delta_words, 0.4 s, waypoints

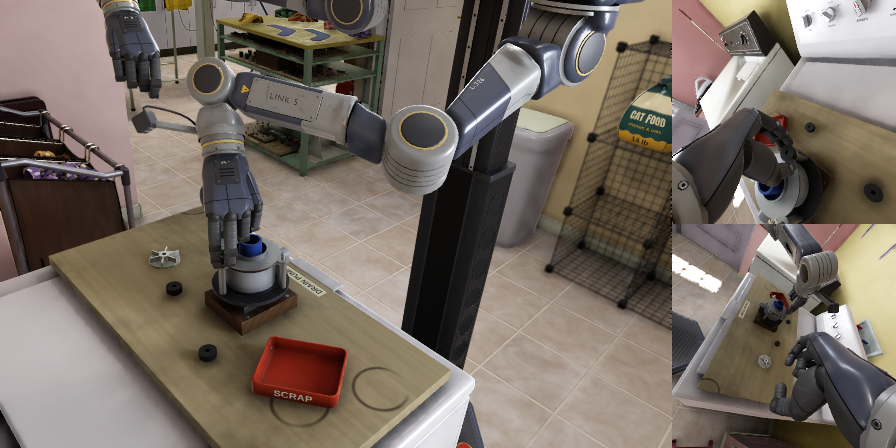R -311 294 927, 0 100 0, 53 0 -85, 16, tips 17 25 107, 17 68 108, 6 43 74, -10 40 66, -22 39 60. L -134 424 641, 0 100 0, -31 0 95, 19, tips 14 -29 124, 24 -62 125, 7 -62 125, -10 -43 56, -22 -42 51. Base. Camera 567, 4 49 87, 100 -7 0

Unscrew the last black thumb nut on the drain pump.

R right 0t500499500i500500500m500500500r499500500l501500500 L up 1 cw 29 open 7t500504500i500497500m500497500r500500500l501500500 B500500500
